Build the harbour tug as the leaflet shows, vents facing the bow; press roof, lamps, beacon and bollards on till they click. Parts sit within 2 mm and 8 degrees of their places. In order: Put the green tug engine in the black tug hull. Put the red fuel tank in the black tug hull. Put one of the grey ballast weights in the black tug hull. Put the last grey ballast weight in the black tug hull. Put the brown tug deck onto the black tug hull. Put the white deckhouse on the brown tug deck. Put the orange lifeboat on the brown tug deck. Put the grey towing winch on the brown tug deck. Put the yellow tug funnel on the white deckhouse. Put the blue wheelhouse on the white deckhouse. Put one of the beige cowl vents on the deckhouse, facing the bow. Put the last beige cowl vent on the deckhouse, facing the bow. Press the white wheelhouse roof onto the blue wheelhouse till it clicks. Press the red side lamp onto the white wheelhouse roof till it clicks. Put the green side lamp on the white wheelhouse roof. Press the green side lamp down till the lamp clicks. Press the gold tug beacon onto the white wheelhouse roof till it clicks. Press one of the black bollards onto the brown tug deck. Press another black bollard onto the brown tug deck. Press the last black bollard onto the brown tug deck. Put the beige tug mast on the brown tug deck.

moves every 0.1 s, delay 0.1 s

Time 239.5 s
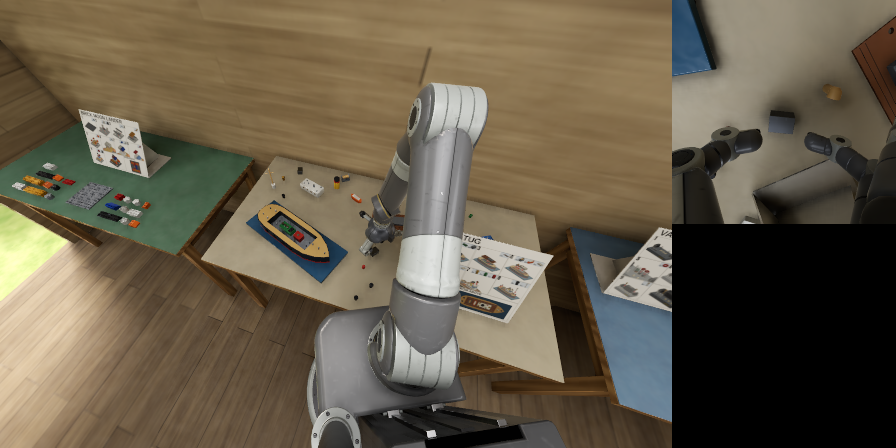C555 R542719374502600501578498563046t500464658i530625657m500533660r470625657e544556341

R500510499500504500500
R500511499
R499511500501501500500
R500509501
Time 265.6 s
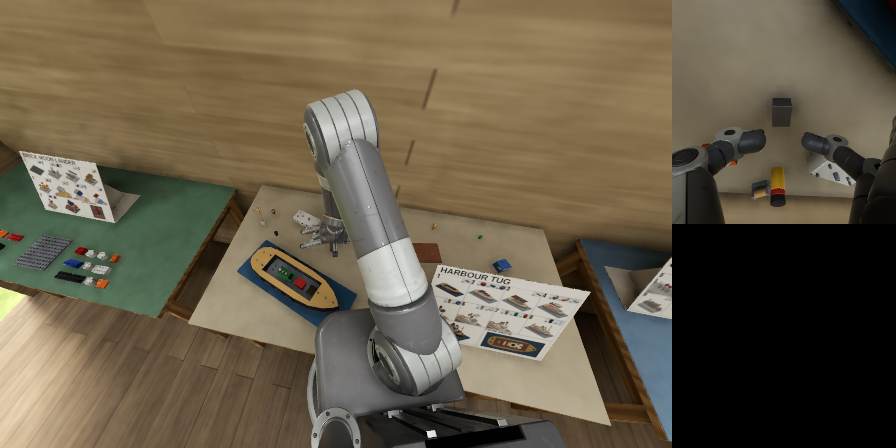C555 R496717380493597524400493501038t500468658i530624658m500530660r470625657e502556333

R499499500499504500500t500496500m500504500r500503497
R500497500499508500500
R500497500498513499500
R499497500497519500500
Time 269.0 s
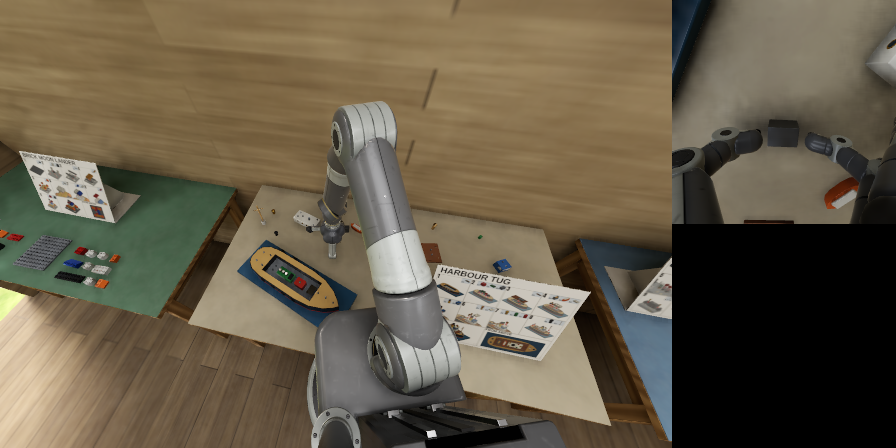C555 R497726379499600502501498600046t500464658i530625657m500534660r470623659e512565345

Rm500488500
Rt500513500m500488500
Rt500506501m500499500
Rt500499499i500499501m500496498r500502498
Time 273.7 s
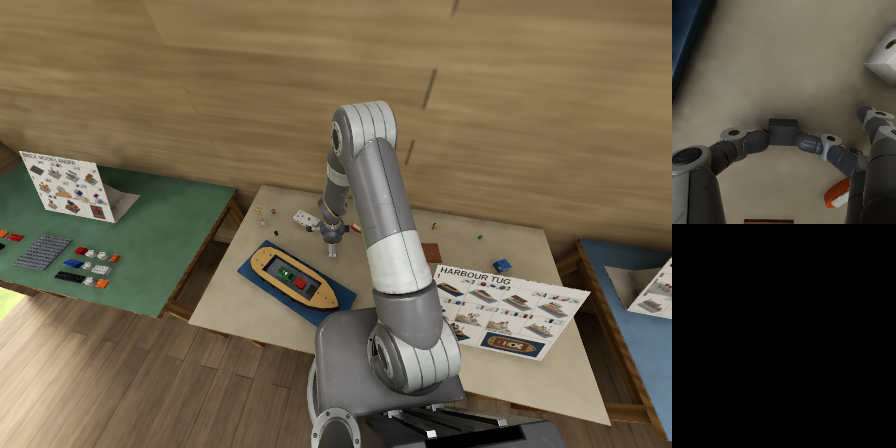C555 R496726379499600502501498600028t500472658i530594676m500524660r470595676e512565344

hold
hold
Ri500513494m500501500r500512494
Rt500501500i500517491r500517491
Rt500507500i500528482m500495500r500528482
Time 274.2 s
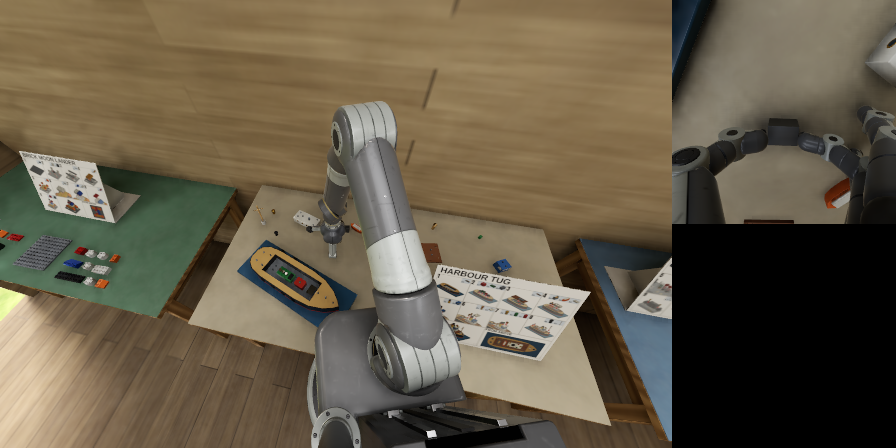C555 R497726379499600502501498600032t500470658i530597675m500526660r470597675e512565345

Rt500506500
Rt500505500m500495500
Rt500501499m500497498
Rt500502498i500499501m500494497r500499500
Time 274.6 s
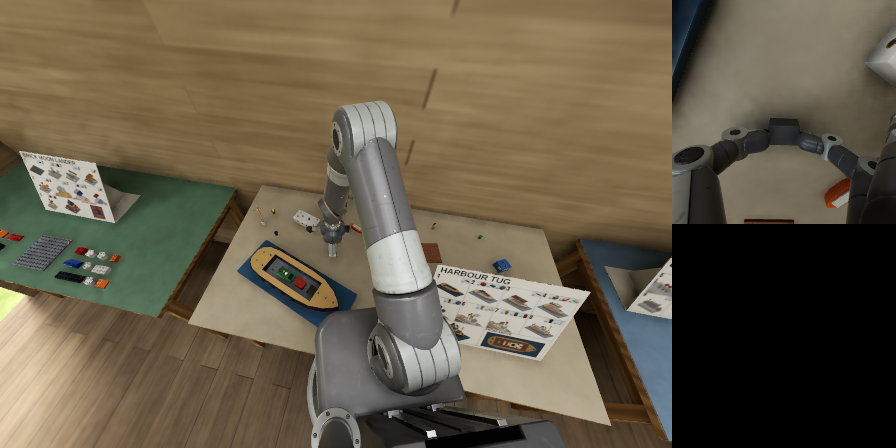C555 R497726379499600502501498600028t500473659i530623658m500525661r470622659e512565345

Ri500496503r500498502
Rt500504498i500495504r500497502
Ri500496503r500499500
Ri500494505
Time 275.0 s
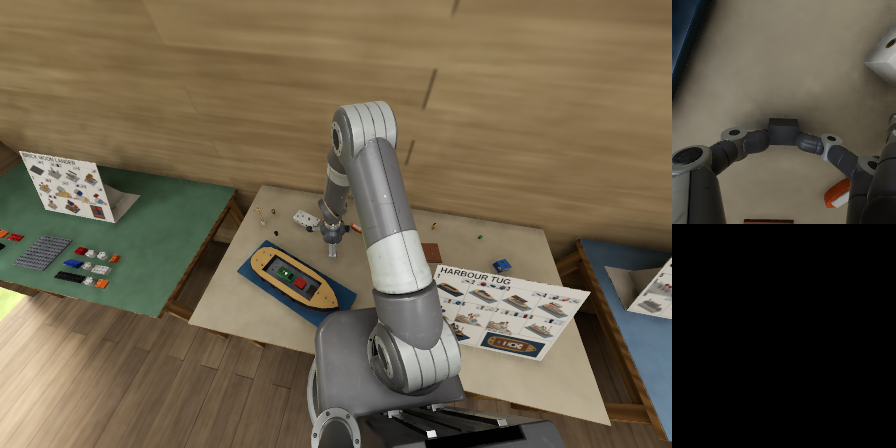C555 R497726379499600502501498600028t500472658i530620661m500524660r470618663e512565344

Ri500493505m500494498r500502499
Rt500505498i500493505m500493497r500503498
Ri500495503m500492497r500502499
Ri500493504r500498501
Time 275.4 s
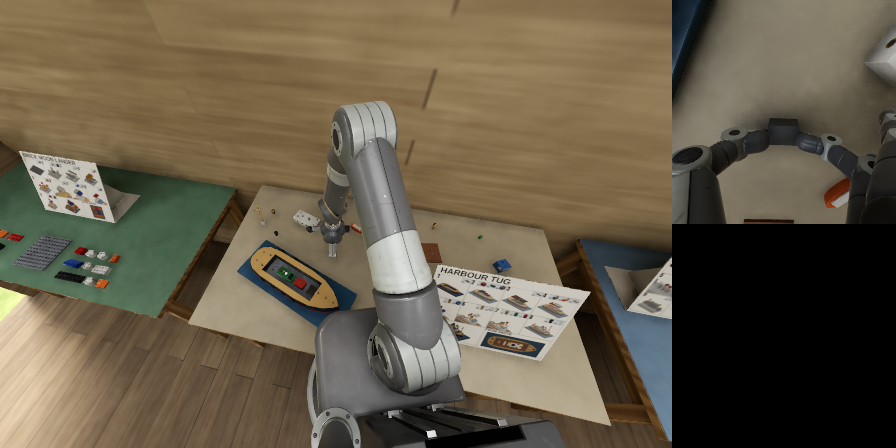C555 R497726379499600502501498600028t500472658i530613666m500524660r470616665e512565344

Rt500506497i500492505m500491496r500497502
Rt500507497i500492505m500490496r500495504
Ri500492504m500489496r500492505
Ri500492504
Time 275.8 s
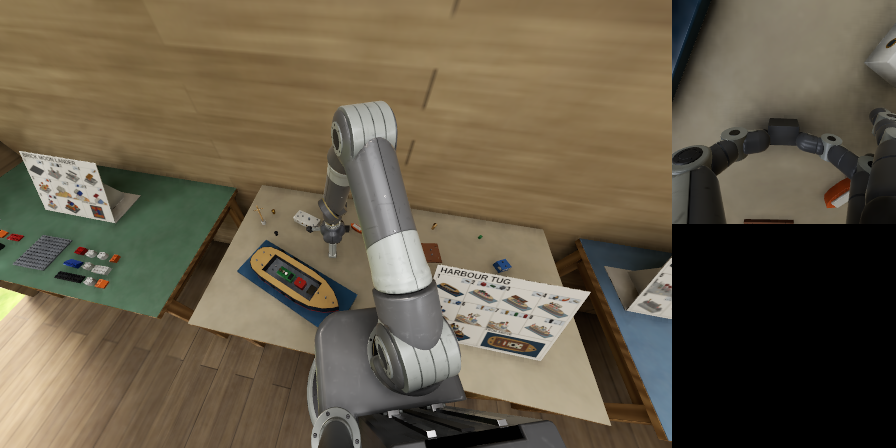C555 R497726379499600502501498600028t500473658i530605671m500524660r470613667e512565344

hold
Ri500495502r500494503
Ri500497502m500490496r500494503
Rr500494503
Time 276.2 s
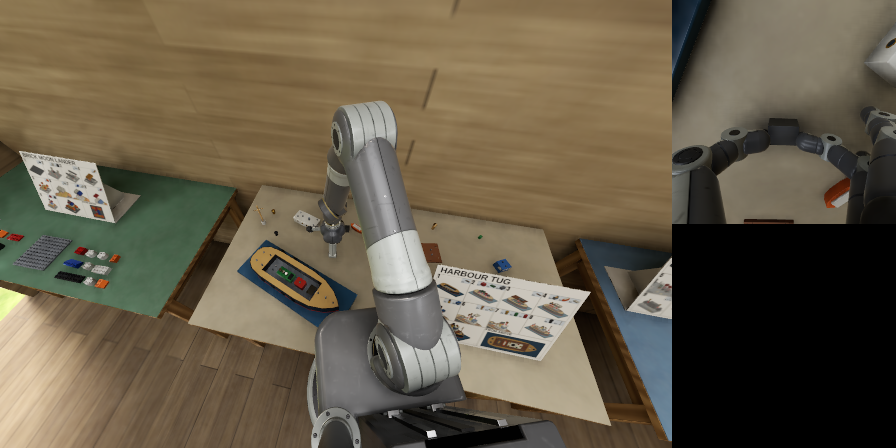C555 R497726379499600502501498600027t500473658i530597675m500524660r470605672e512565344

Ri500499501r500494503
R500500500
Ri500499500r500496502
R500499500
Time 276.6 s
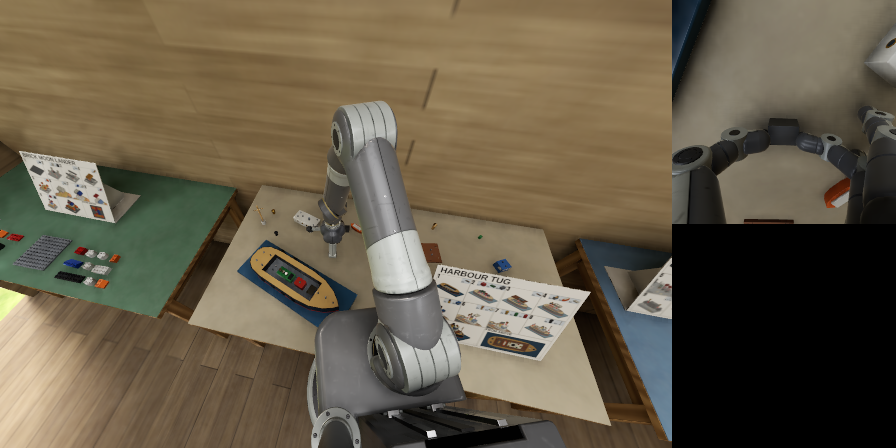C555 R497726379499600502501498600027t500473658i530595676m500524660r470597675e512565344

R500497500
R500495500
R500493500
R500490500
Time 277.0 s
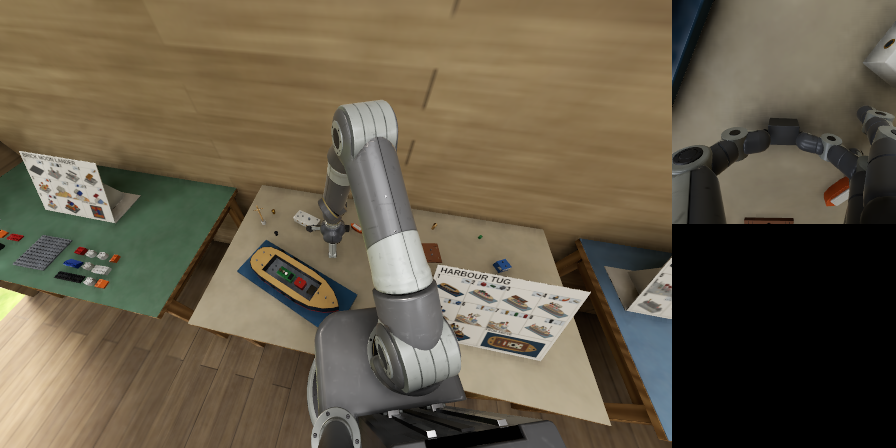C555 R497725379499600502501498600027t500473658i530595676m500524660r470596676e512564344

R500487500
R500486500
R500487500
R500489500
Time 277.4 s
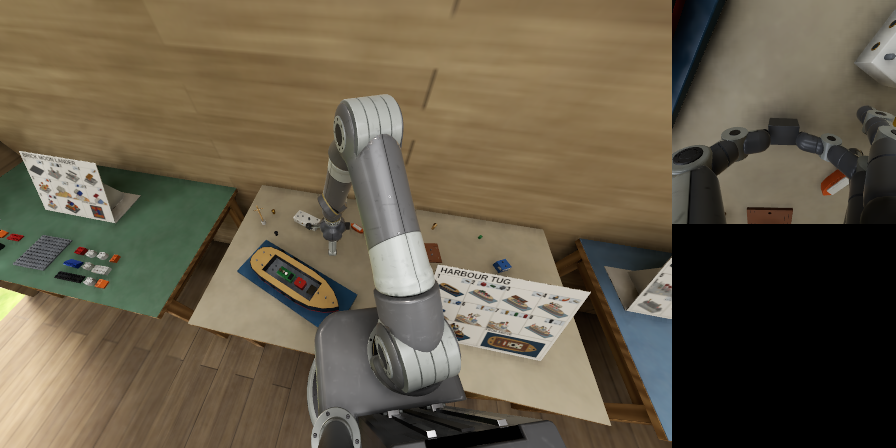C555 R497720379499600502501498600027t500473658i530595676m500524660r470595676e514561341

R500492500
R500496500
hold
hold
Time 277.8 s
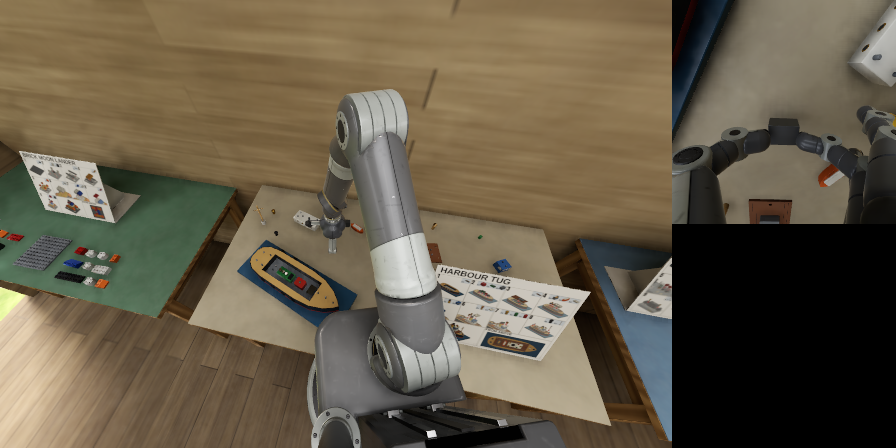C555 R497717379499600502501498600027t500473658i530595676m500524660r470595676e514558340

R497494498
R492487496500501500500e499491493
R482484492500503500500e492489488
R474484488500506500500e484489484
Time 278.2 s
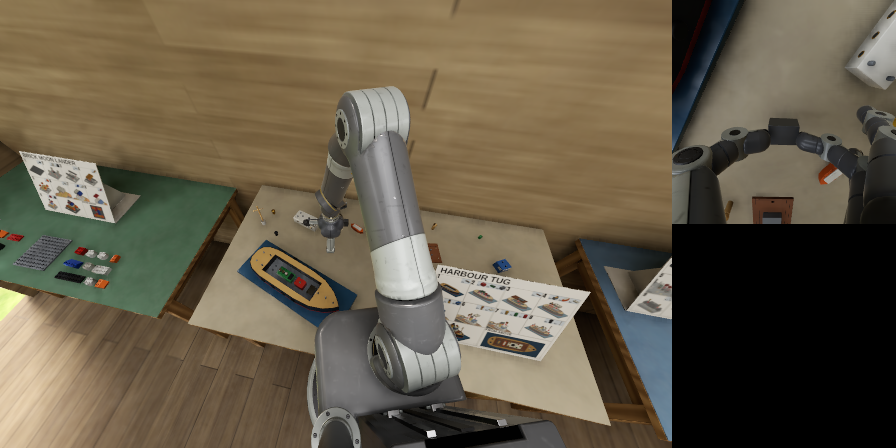C555 R494714378499600502503498600027t500473658i530595676m500524661r470595676e514556338

R468486485500508499500e478491482
R465488484500509499500e475493483
R465491483500510500500e475495483
R465492484500511500500
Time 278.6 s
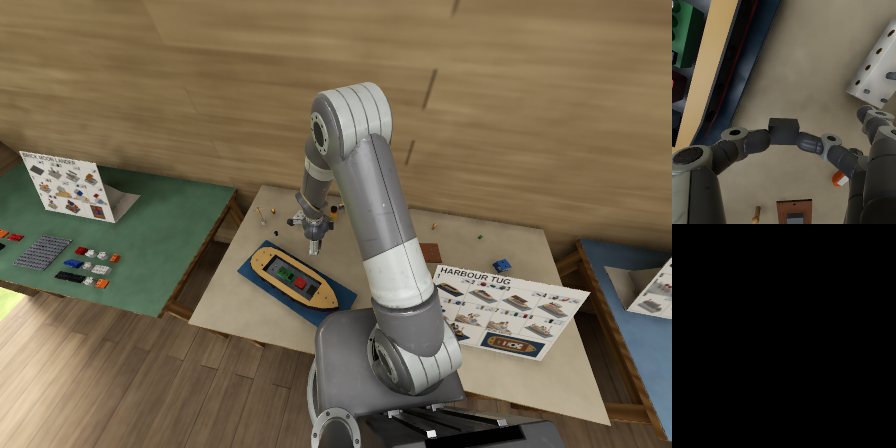C555 R480708372500600502515498599027t500473658i530595676m500524661r470595676e505552331

R465494483500512500500
R465494484500512500500
R465495484500511500500
R466496484500511500500
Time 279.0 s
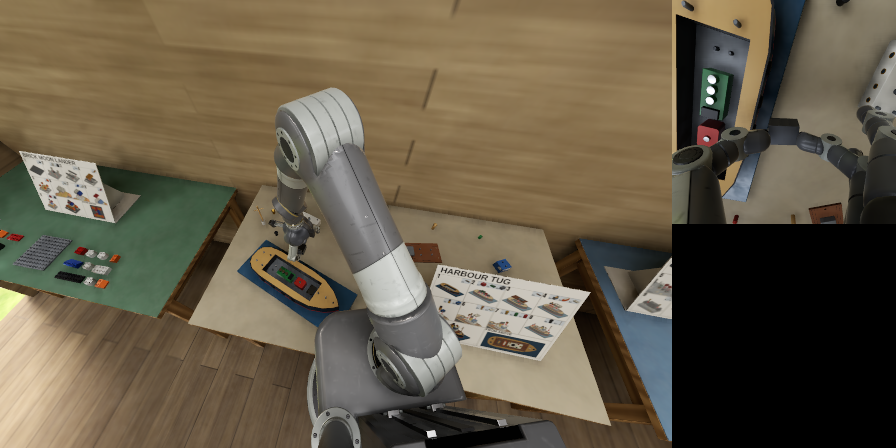C555 R464705364501600502533498594027t500473658i530595676m500524661r470595676e494551323

R465497483500511500500
R464497483500510500500
R463500482500509500500
R465503483500507500500
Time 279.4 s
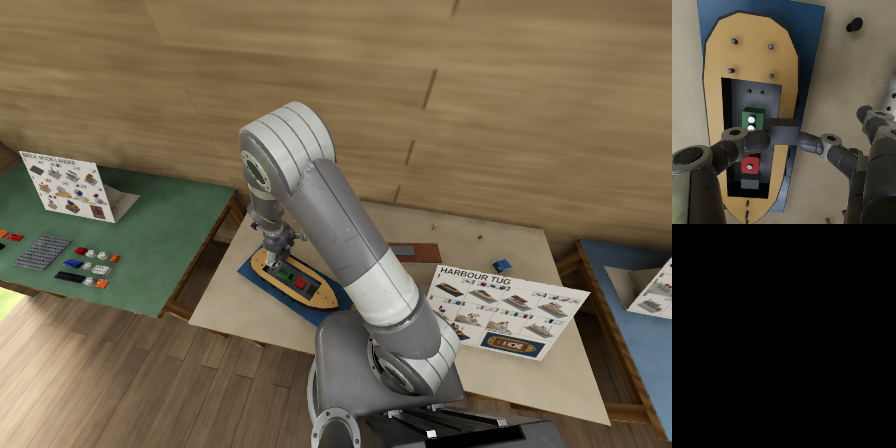C555 R449704357501600502548498588027t500473658i530595676m500524661r470595676e484552315

R473508487500504501500
R483512492
R492508497
R498503498500500500500
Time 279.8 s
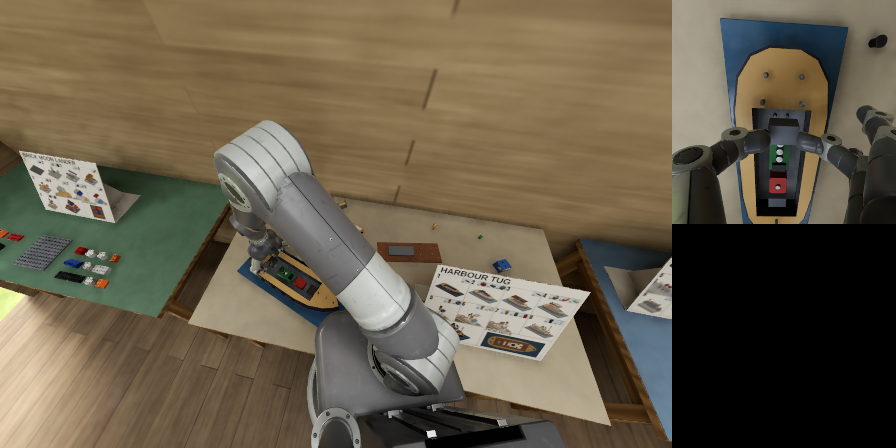C555 R438708352501600502553498585027t500473658i530595676m500524661r470595676e476556311

R500499500
hold
hold
R501502500
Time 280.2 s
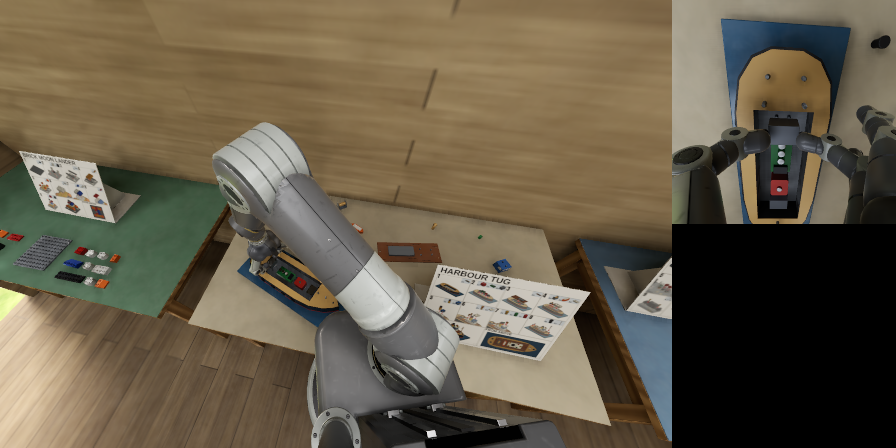C555 R438708352501600502553498585027t500473658i530595676m500524661r470595676e475557311

R501504499
R501507499500501500500
R500510500
R500511500
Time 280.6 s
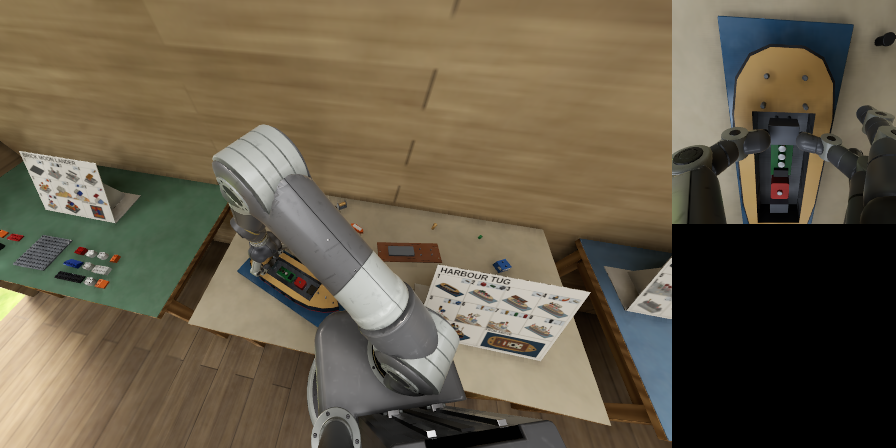C555 R438711352501600502554498584027t500473658i530595676m500524661r470595676e475558312

R500510500
R500507500
R501504500
hold
